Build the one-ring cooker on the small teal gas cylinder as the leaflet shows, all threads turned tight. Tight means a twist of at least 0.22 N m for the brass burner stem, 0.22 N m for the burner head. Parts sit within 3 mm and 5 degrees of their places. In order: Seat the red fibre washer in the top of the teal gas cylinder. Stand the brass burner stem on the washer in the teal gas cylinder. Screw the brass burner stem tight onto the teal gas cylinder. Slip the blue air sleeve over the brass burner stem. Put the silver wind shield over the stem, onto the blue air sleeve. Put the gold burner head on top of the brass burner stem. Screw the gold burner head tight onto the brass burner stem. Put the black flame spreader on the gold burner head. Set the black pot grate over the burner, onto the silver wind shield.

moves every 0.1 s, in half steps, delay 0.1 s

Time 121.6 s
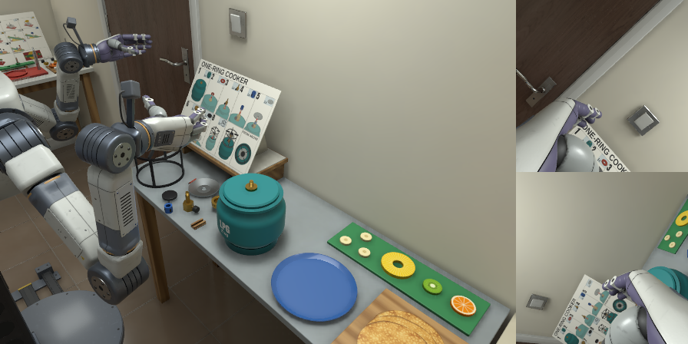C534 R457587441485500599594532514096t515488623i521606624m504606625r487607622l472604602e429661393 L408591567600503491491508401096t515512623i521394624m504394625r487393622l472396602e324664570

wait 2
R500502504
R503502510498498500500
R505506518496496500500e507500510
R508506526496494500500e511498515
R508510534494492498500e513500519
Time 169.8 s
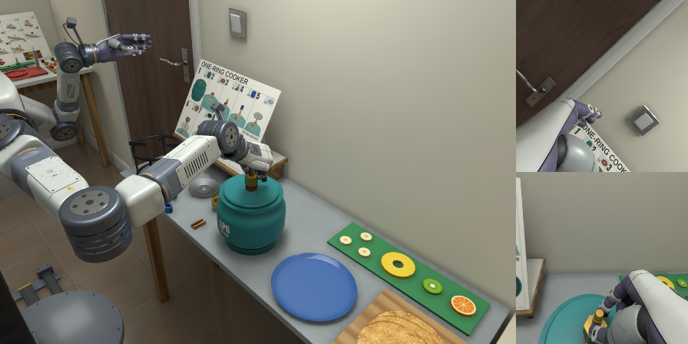C534 R499644469488590543596499527003t515533624i516557626m507545562r490543556l478542551e436607371 L408591567600503491491508401096t515512623i521394624m504394625r487393622l472396602e324664570

hold
R500502500t501507498i501493498
Rt499500500i500499500
Rt500498500i500502500
Rt500496500i499504500
Rt500490500i499509499m500500502r500499502l500499501
Rt500479500i499522500m500497504r501496503l501498505
Rt501474500i499530500m500499505r500499505l501499504
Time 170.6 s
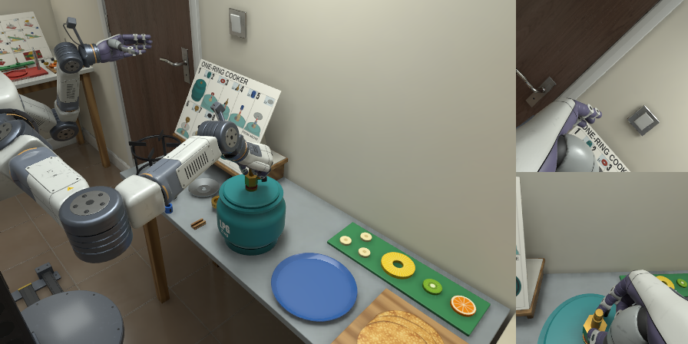C534 R499644469488590543596500527015t515525625i515564625m507545564r490542557l478541551e436607371 L408591567600503491491508401096t515512623i521394624m504394625r487393622l472396602e324664570

Rt500469499i499532500m500499507r500499504l501498504
Rt501478499i501523499m500500506r500501505l500499504
Rt500488499m500500506l500499504
Rt500495498i501506498r500501503
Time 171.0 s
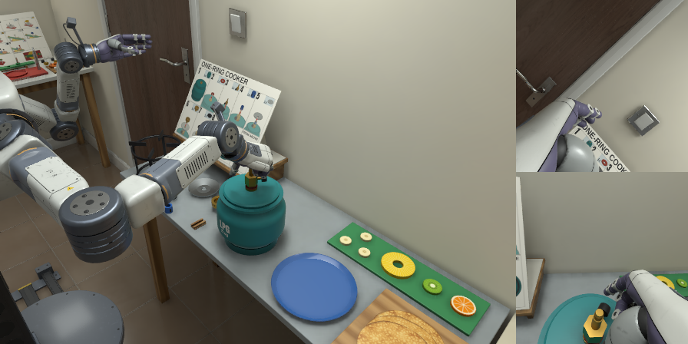C534 R499644469488590543596500527066t515491624i515601625m507543572r490541563l478539557e436607371 L408591567600503491491508401096t515512623i521394624m504394625r487393622l472396602e324664570

Rt500497499r500500502
Rl501500501
Rr500499501
Rr500499501
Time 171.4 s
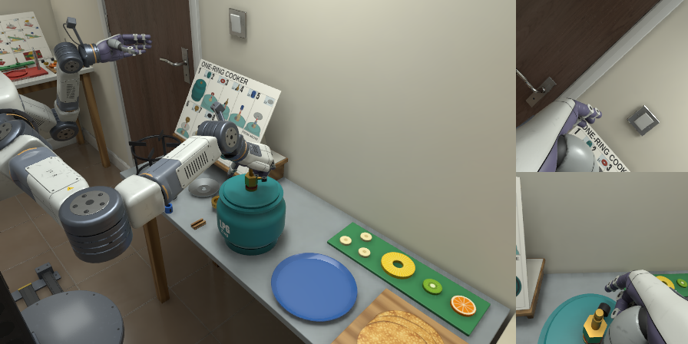C534 R499644469488590543596500527072t515488623i515605624m507544574r490541565l479539559e436607371 L408591567600503491491508401096t515512623i521394624m504394625r487393622l472396602e324664570

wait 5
R502480492
R505458486
R511428481498498498500
R517414485494496496500
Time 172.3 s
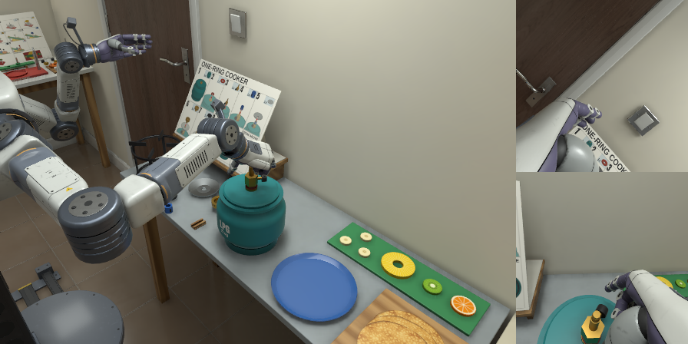C534 R499641468489590543596499527072t515488623i515605624m507544574r490540566l479539560e436607370 L408591567600503491491508401096t515512623i521394624m504394625r487393622l472396602e324664570

R530402502481490487500
R544410525467486478500
R554452557456480471500
R557506581454480467500e558444591
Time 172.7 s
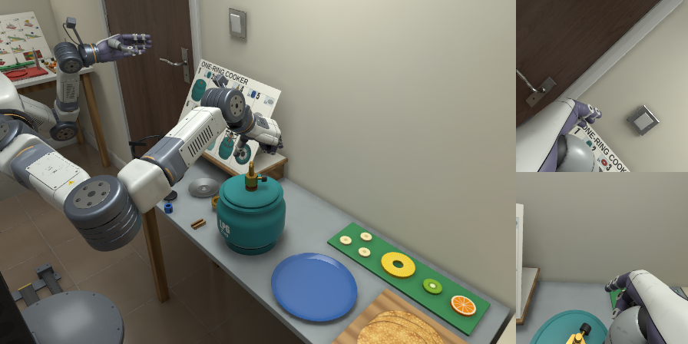C534 R504625467493594533595496532072t515488623i515605624m507544574r490540566l479539560e440602376 L408590567600503491491508401096t515512623i521394624m504394625r487393622l472396602e324664570

R549562583462482470500e547460583
R538590570474486475500
R525602547487492485500
R516600531
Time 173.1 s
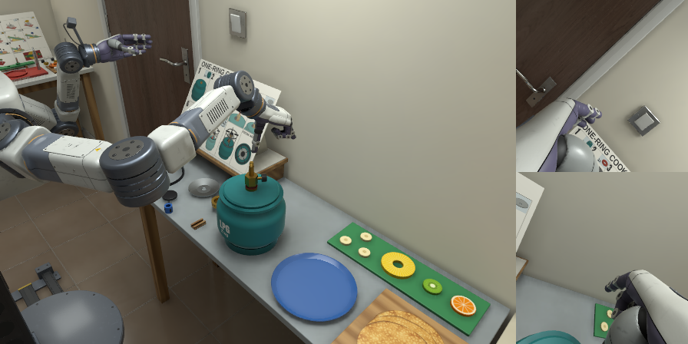C534 R514631481509599509588488545072t515488623i515606624m507544574r490540566l479539560e450594391 L408591567600503491491508401096t515512623i521394624m504394625r487393622l472396602e324664570

R507586516500500498500
R502570508
R500542502
hold
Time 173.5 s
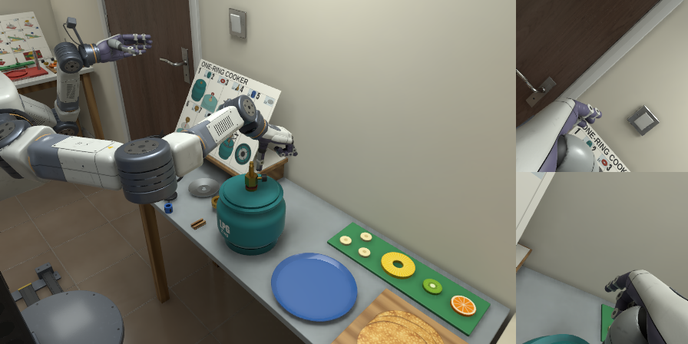C534 R516647485512599506587487547072t515488623i515606624m507544574r490540566l479539560e452597395 L408591567600503491491508401096t515512623i521394624m504394625r487393622l472396602e324664570

R500504500
hold
hold
hold
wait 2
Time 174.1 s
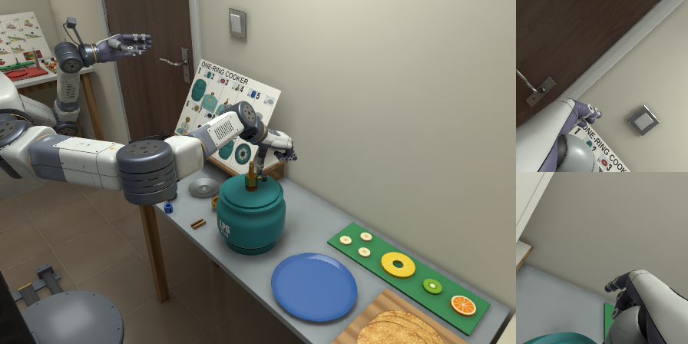C534 R516650485512599507587486547072t515488623i515606624m507544574r490540566l479539560e452598396 L408591567600503491491508401096t515512623i521394624m504394625r487393622l472396602e324664570

R511498489
R523496477
R529498454
R520500437
R498500426
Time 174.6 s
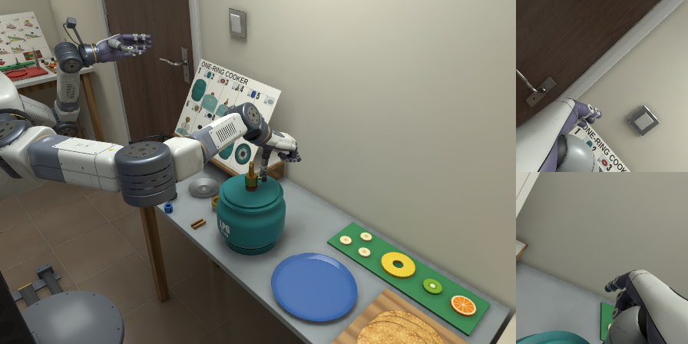C534 R519649481512599507587486547072t516488623i515606624m507544574r490540566l479539560e452598394 L408591567600503491491508401096t515512623i521394624m504394625r487393622l472396602e324664570

R474498429t498500500
R451500447
R434502466t498499499
R426502494498500500500t498498499
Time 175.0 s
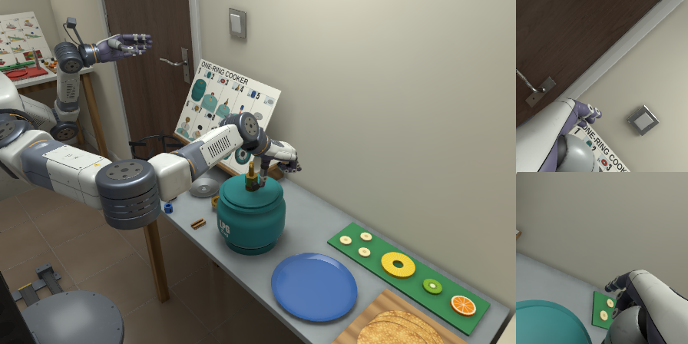C534 R516649469512599507587486547070t516489624i515606624m507544574r490540566l479539560e446602383 L408591567600503491491508401096t515512623i521394624m504394625r487393622l472396602e324664570

R429500520
R443500548
R460500565t502497499e524480537
R486500573e535472556
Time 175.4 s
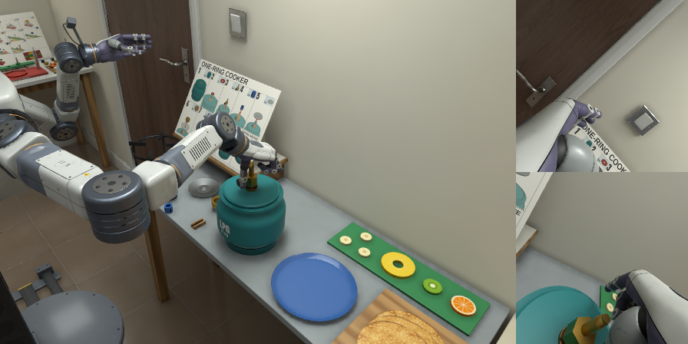C534 R504649470513599506587486547071t512489623i515606624m507544574r490540566l479539560e443603379 L408590567600503491491508401096t515512623i521394624m504394625r487393622l472396602e324664570

R512500573t503499500e538472564
R540500562t503500500e536474568
R559502547t503502500
R571500520t503504501
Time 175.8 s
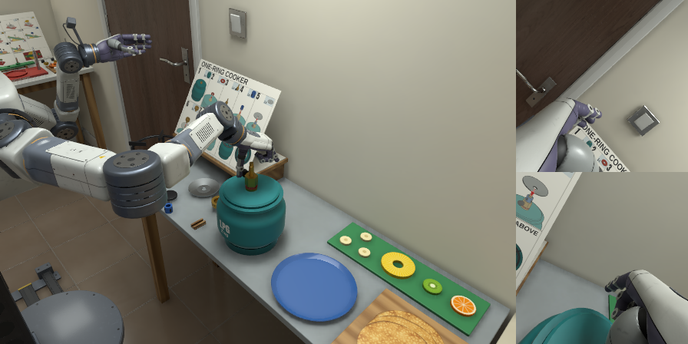C534 R504650483512599506587487547075t514485622i515606624m507544574r490540566l479539560e450598390 L408591567600503491491508401096t515512623i521394624m504394625r487393622l472396602e324664570

R574502494t501504501
R566500464t501505501
R551500445t499506502
R526500430t498505501
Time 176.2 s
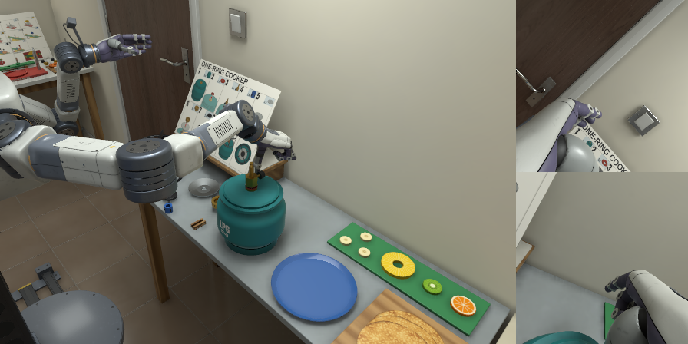C534 R517650484512599506587487547071t518488622i515606624m507544574r490540566l479539560e452597396 L408591567600503491491508401096t515512623i521394624m504394625r487393622l472396602e324664570

R501500424t497503501
R474500429t497501500
R450500443t496499499
R434500468500500500500
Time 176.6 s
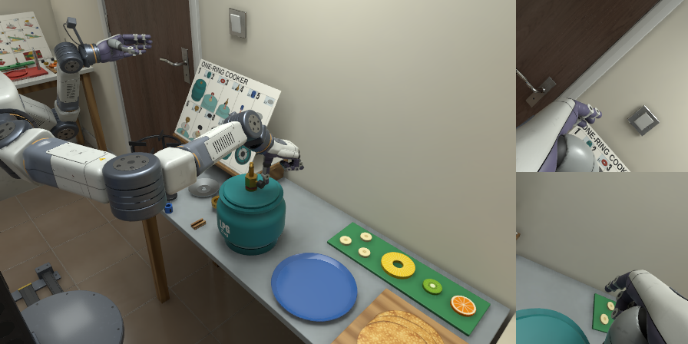C534 R519650471512599506588486546066t517494624i515606624m507544574r490540566l479539560e448600386 L408591567600503491491508401096t515512623i521394624m504394625r487393622l472396602e324664570

R428500494
R429500522
R439500546
R460500565t502498500
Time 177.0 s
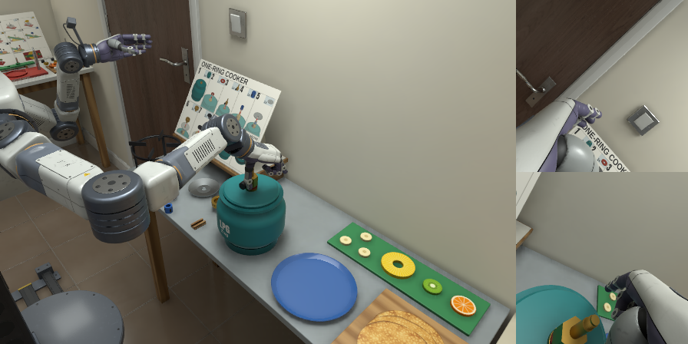C534 R506650468513599506588486546065t513495623i515606624m507544574r490540566l479539560e443603378 L408590567600503491491508401096t515512623i521394624m504394625r487393622l472396602e324664570

R484500575t503498500e535474556
R514502573t504499500e538470564
R540500564
R559500545t503501500
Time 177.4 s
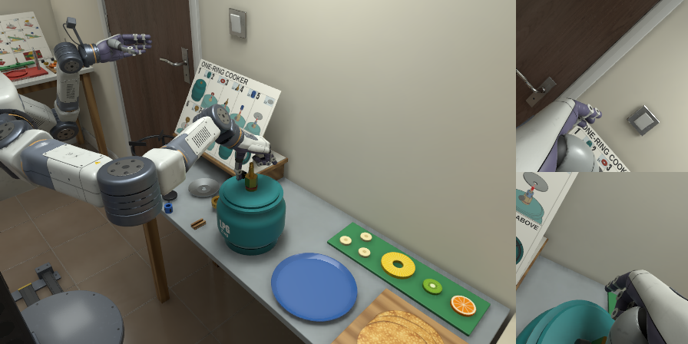C534 R502650480512599506587486547068t514491623i515606624m507544574r490540566l479539560e448600387 L408591567600503491491508401096t515512623i521394624m504394625r487393622l472396602e324664570

R571500522
R574500492
R566500466
R549502443t499500500
